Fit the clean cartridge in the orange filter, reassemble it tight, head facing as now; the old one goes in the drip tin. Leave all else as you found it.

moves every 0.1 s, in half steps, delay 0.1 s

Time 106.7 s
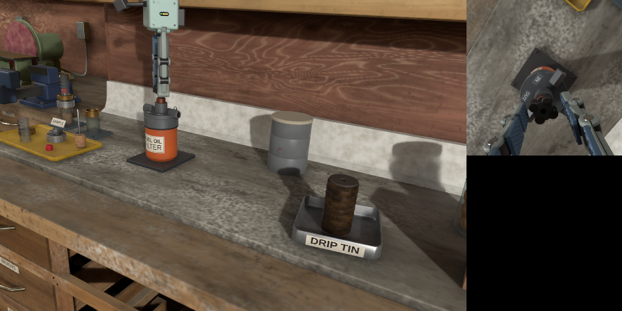C521 R464545467500600500459500591048e449460382

hold
hold
hold
R500500500500504500460
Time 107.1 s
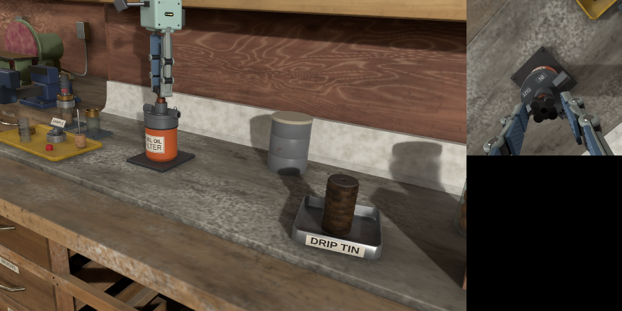C521 R464545467500600500449500586048e450460381

R500500500500512500460
R498500500500534500460
R498500500500560500462
R498500500500584500500
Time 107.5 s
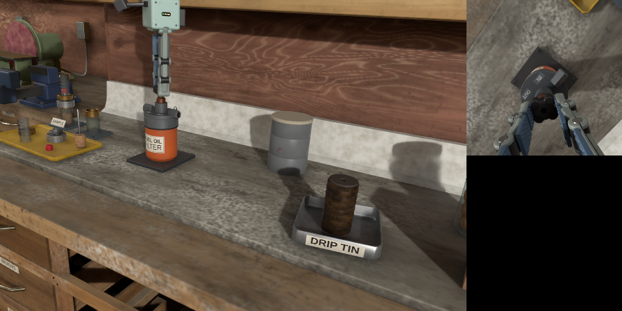C521 R464545467500600500460500592031e449460382

R498500500500602500500
R498500500500608500500
R498500502500612500500
R498500502500610500500
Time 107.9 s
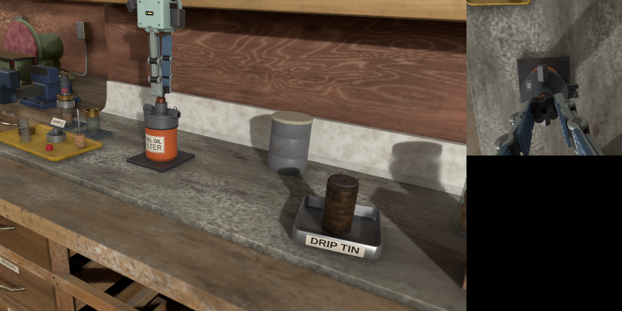C521 R465545467500600500540500592030e445458383

R498500502500612500500e487496505
R498500502500612500500
R500500502500610500500
R500500502500612500500
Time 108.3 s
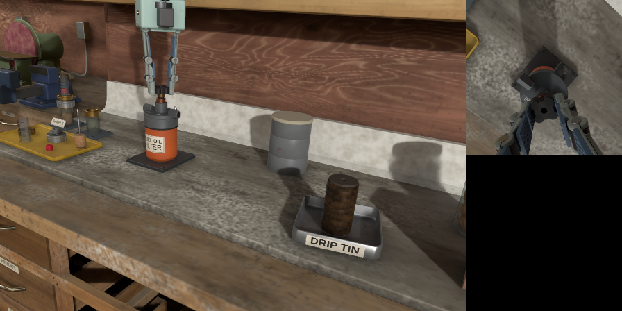C521 R464545467500600500595500532030e442457384

R500500502500612500500
R500500502500612500500
R500500502500610500500
R500500502500610500500
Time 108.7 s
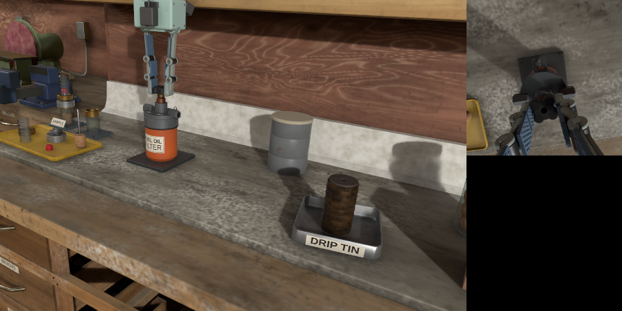C521 R464545467500600500587500451030e437456385

R500500502500610500500
R502500502500612500500
R502500502500612500500
R502500502500610500500
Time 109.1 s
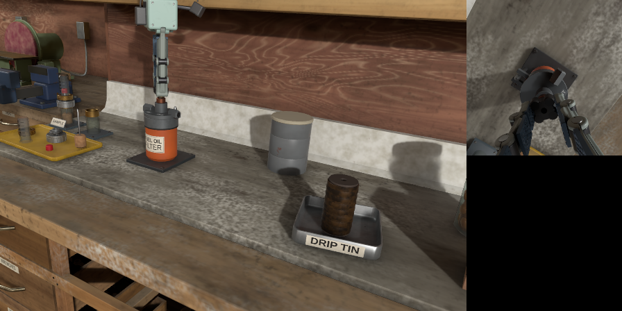C521 R464545467500600500521500402030e433455387

R502500502500610500500
R502500502500612500500
R502500500500608500500
R502500500500594500500
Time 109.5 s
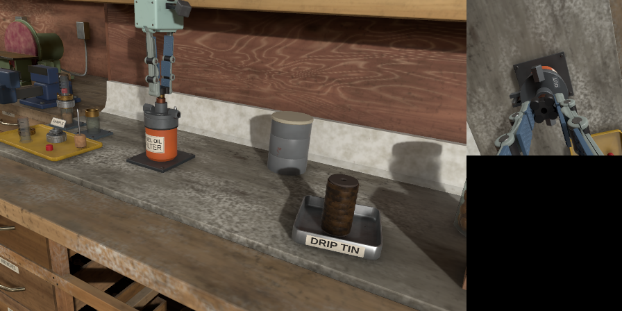C521 R464545467500600500451500413030e428456389

R502500500500572500500
R502500500500540500500
R502500500500514500500
hold
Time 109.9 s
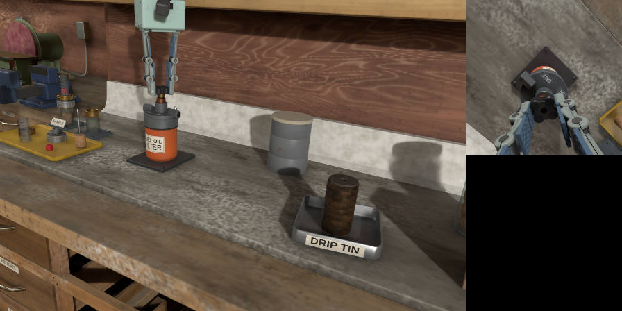C521 R464545467500600500413500451030e426456390

hold
R502500500500496500518
R502500500500488500500
R502500500500464500500
R498500500500440500500
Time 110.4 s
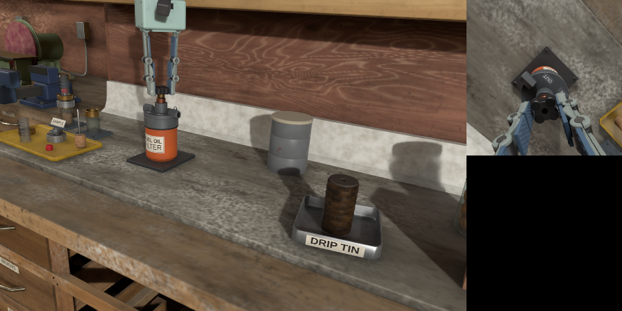C521 R465545467500600500414500448039e426456390

R498500500500416500500
R500500500500398500500
R500500500498390500500
R500500500498390500500
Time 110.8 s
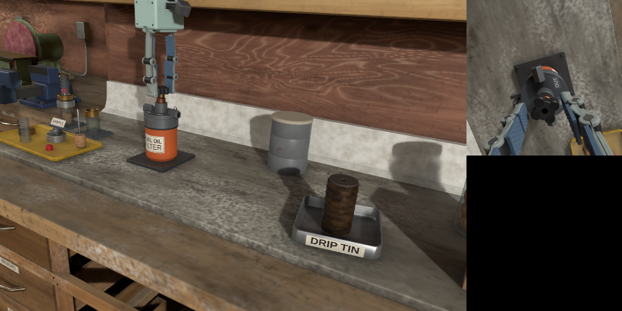C521 R464545467500600500459501409048e429456389

R500500500500388500500
R500500500500388502500
R500500498500390500500
R500502500500390500500
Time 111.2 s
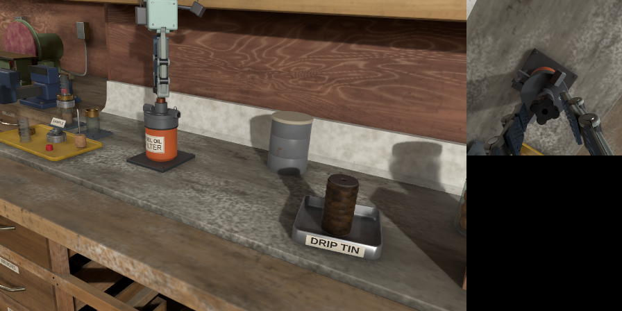C521 R464545467500600500531500405048e433456387

R500500500500388500500
R502500500500390500500
R500500500500390500500
R498500500498390500500
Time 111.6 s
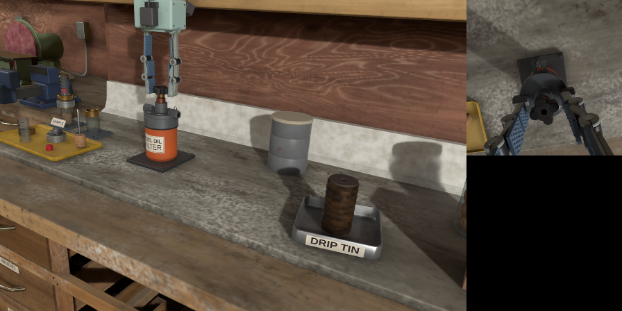C521 R465545467500600500595500468048e438456385

R500500500498390500500
R500500500500388500500
R500500500500390500500
R500500500500390500500
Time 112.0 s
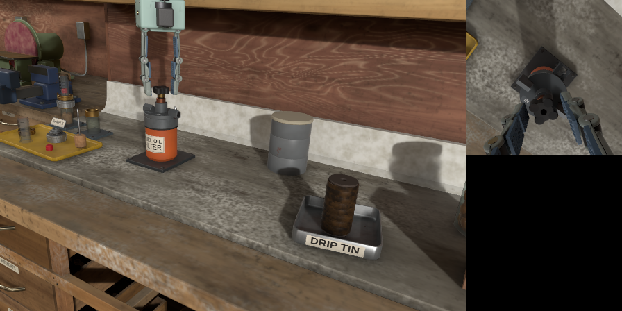C521 R464545467500600500587500549048e442457384

R500500500500390502500
R500500500500388502500
R500500500500388500500
R500500500500392500500
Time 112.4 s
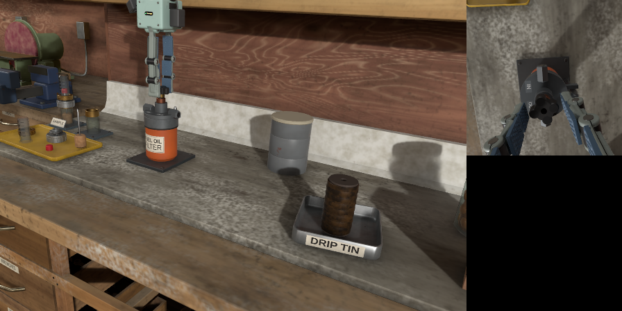C521 R464545467500600500522500598048e446459382

R500500500500408500500
R500500500500428500500
R500500500500460500500
R500500500500486500500
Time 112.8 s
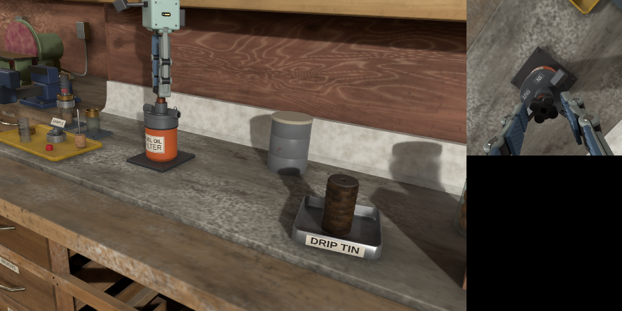C521 R464545467500600500454500589048e450460382

hold
hold
R500500500500504500460
R500500500500512500460
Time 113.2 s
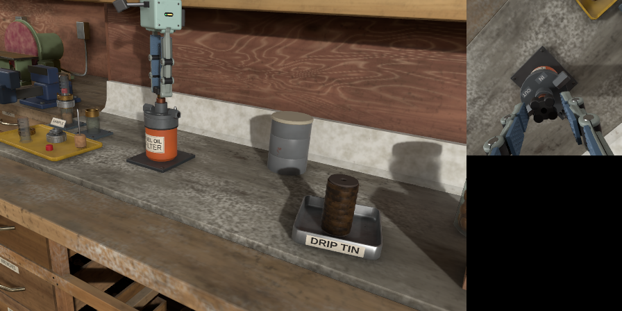C521 R464545467500600500449500586048e450460381

R500500500500534500460
R498500500500560500460
R498500500500586500468
R498500500500602500500
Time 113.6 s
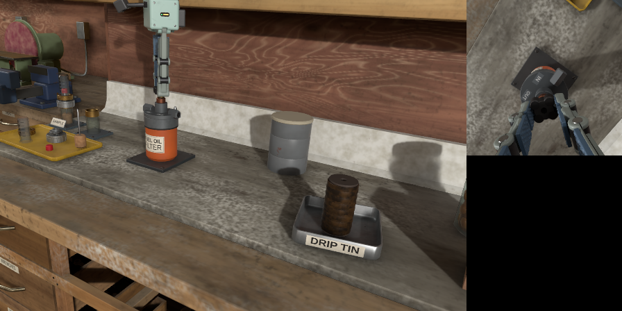C521 R465545467500600500472500596030e449460382

R498500500500608500500
R498500502500612500500
R498500502500612500500
R498500502500610500500
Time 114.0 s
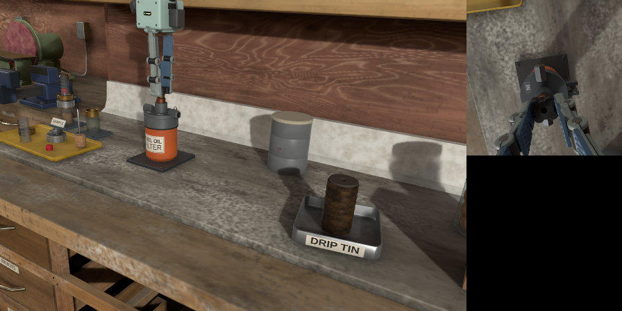C521 R465545467500600500550500587030e444458383

R498500502500610500500
R498500502500610500500
R500500502500610500500
R500500502500610500500
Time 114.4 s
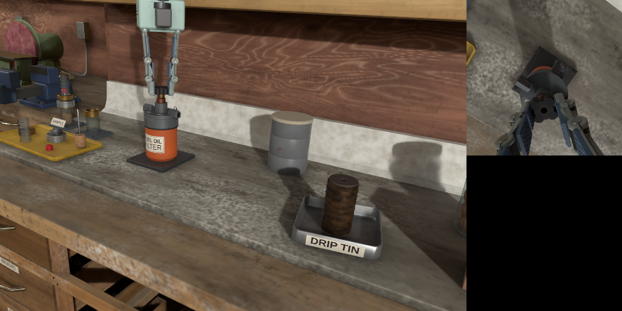C521 R464545467500600500595500531030e440456384

R501500504500612500500
R501500504500612500500
R501500504500612500500
R500500502500612500500
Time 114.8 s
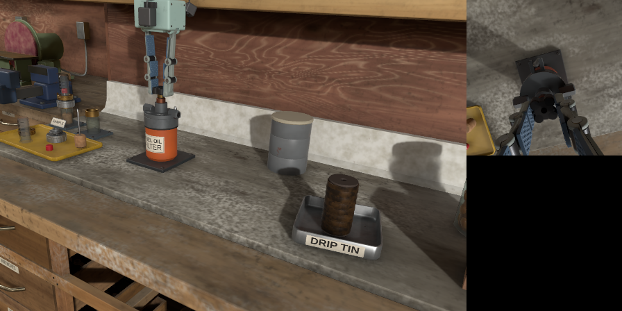C521 R464545467500600500581500442030e436456386

R502500502500610500500
R502500502500610500500
R502500502500612500500
R502500502500612500500
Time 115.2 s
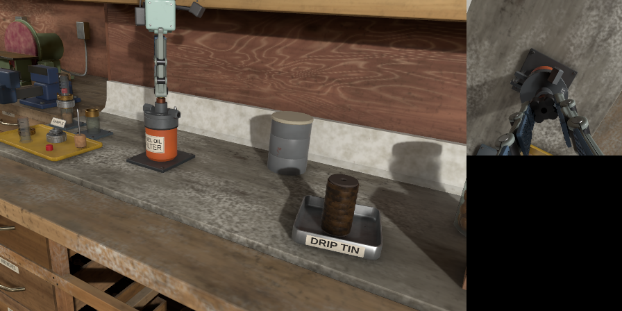C521 R464545467500600500512500401030e431455388

R502500502500610500500
R502500502500608500500
R502500500500596500500
R502500500500574500500
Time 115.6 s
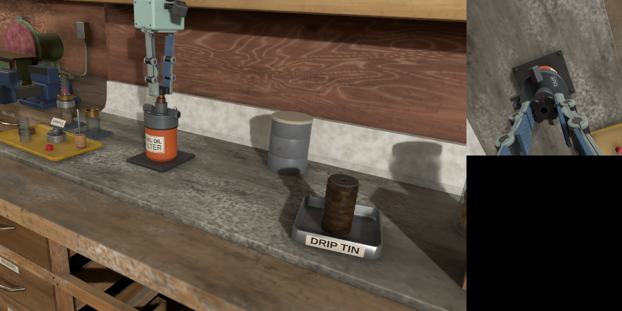C521 R464545467500600500434500424030e427456390

R502500500500540500500
hold
R502500500500502500500
hold
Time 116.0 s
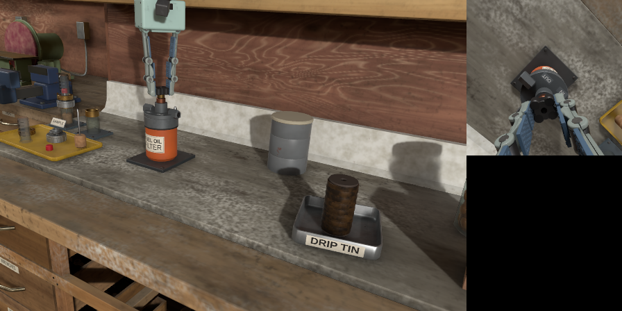C521 R464545467500600500413500451030e425457391

R502500500500500500518
R502500500500496500500
R502500500500488500500
R498500500500464500500
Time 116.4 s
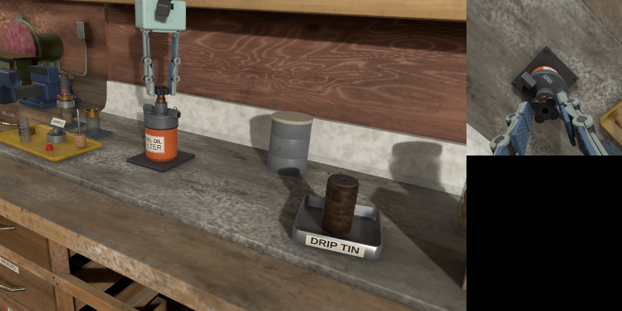C521 R465545467500600500414500450043e425457391

R498500500500438500500
R498500500500412500500
R500500500500396500500
R500500500500390500500
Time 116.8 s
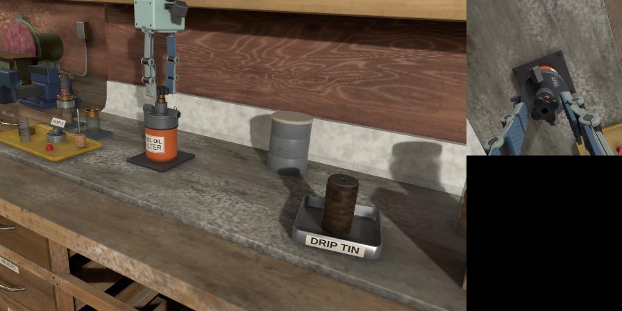C521 R464545467500600500450500413048e427456390

R500500500500388500500
R500500500500390500500
R500500500498390500500
R500500500498388500500
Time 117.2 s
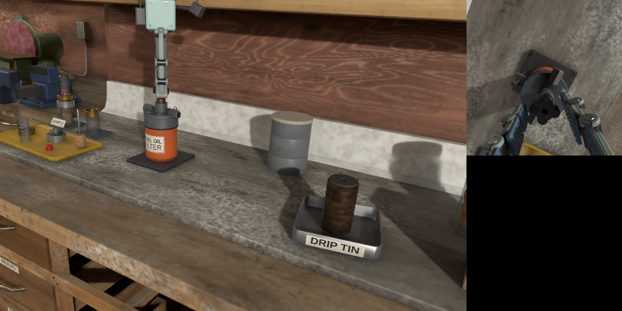C521 R464545467500600500531500405048e432456388

R500502500500388500500
R500500498500390502500
R500498500500390502500
R500500500500390500500
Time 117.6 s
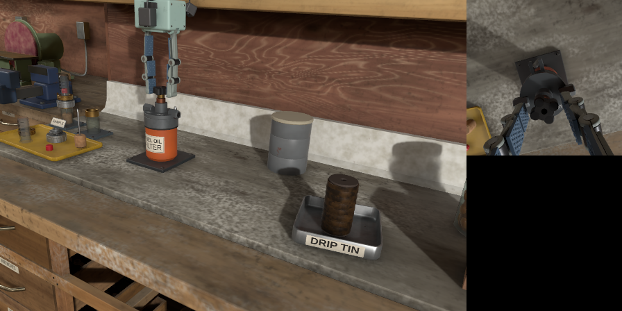C521 R464545467500600500591500459048e436456386

R500500500500388500500e527506490
R500500500500390500500
R502500500500390500500
R498502500500390500500
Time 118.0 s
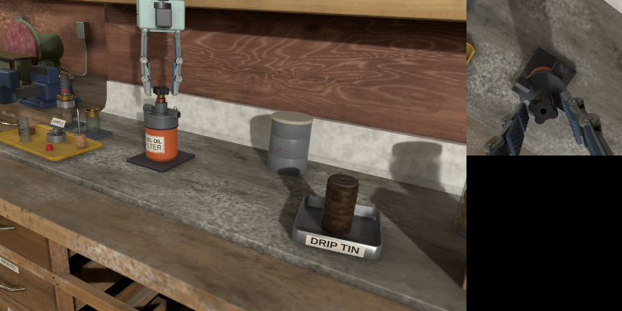C521 R465545467500600500591500541048e441457384

R498500500500390500500
R500500500500388500500
R500500500500390500500
R500500500500390500500
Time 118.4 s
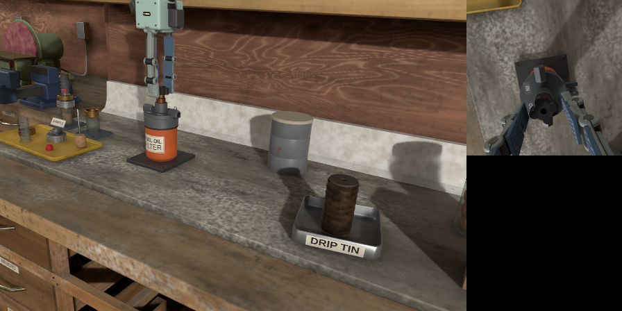C521 R464545467500600500530500595048e445458383

R500500500500392500500
R500500500500406500500
R500500500500424500500
R500500500500458500500
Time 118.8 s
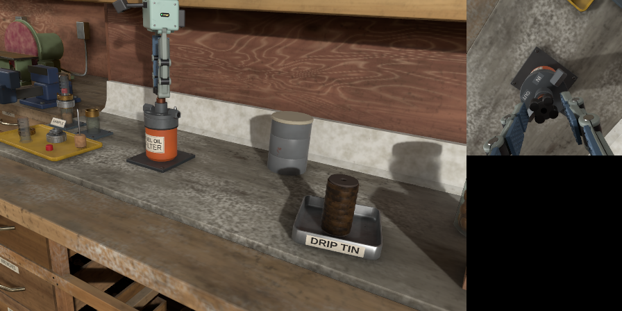C521 R464545467500600500457500590048e449460381

R500500500500486500500
hold
hold
R500500500500502500460
R500500500500500500460
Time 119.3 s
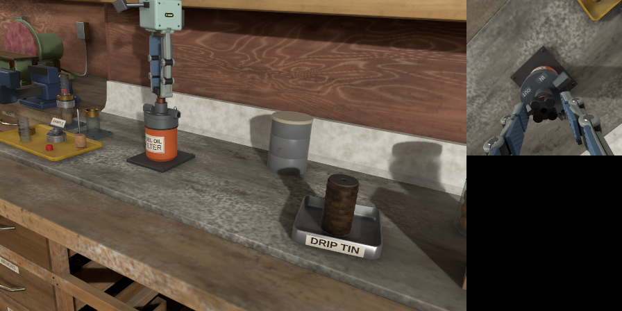C521 R464545467500600500446500584048e450461381

R500500500500500500460
R500500500500500500462
hold
hold
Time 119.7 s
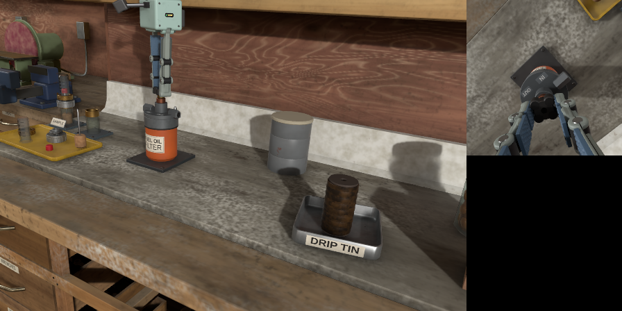C521 R464545467500600500447500585030e450461381

R500500500500504500500
R500500500500522500500
R500500500500546500500
R500500500500574500500
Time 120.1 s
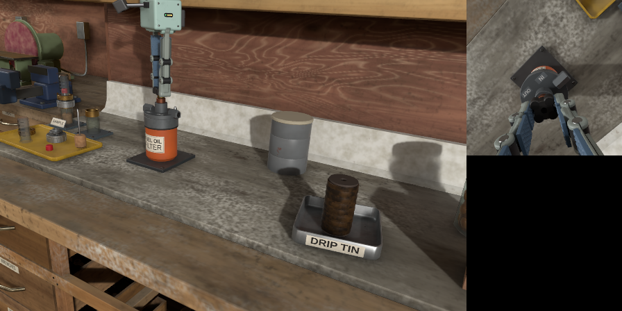C521 R464545467500600500453500588030e450460381

R498500500500598500500
R498500500500608500500
R498500500500610500500
R498500502500612500500
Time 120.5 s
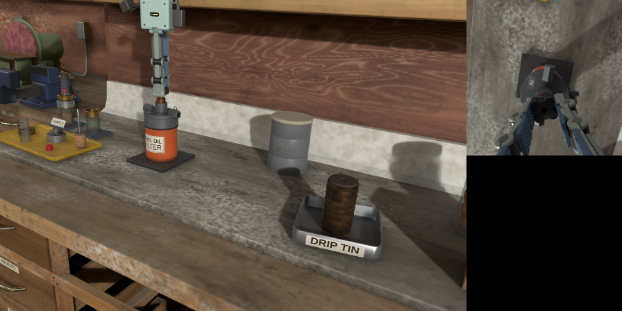C521 R465545467500600500517500598030e446459382

R498500502500610500500
R498500502500610500500
R500500502500612500500
R500502502500612500500
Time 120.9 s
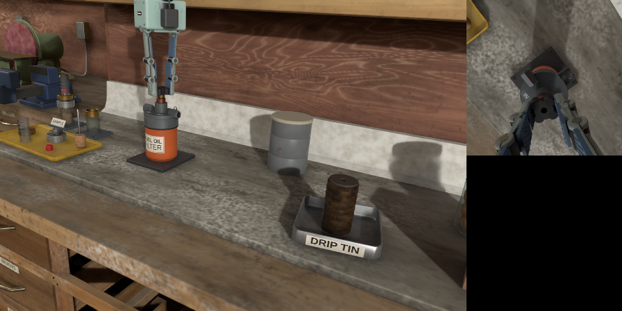C521 R464545467500600500585500553030e442457384

R500502502500612500500
R500502502500612500500
R500502502500612500500
R500502502500612500500
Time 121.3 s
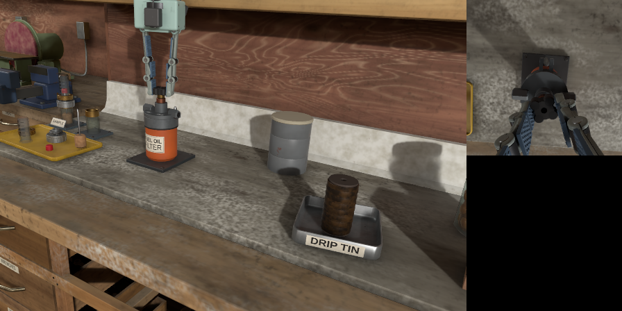C521 R464545467500600500596500472030e438456385

R500502502500612500500
R500502502500610498500
R502502502500612498500
R502502502500610498500
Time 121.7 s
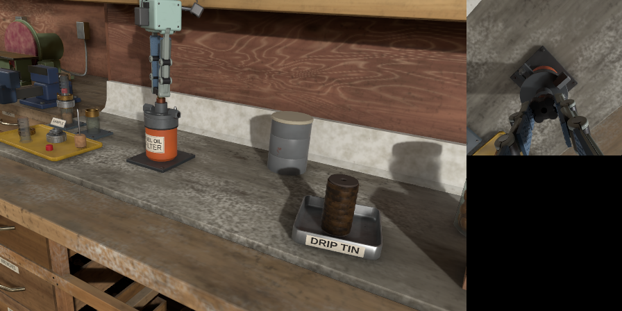C521 R464546467500600500543500410030e433456387

R502502502500608498500
R502502502500586498500
R502502502500560500500
R502502500500532500500
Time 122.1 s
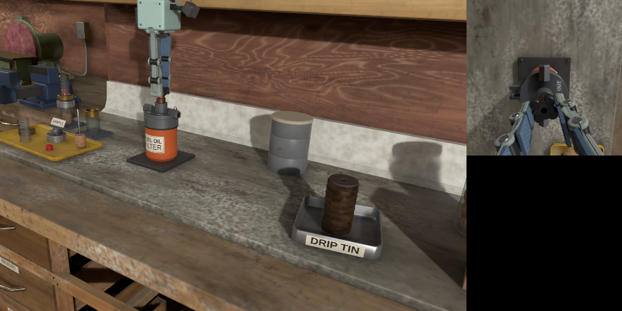C521 R464546467500600500475500403030e429456389

hold
hold
R502500500500512500500
R502502500500532500500
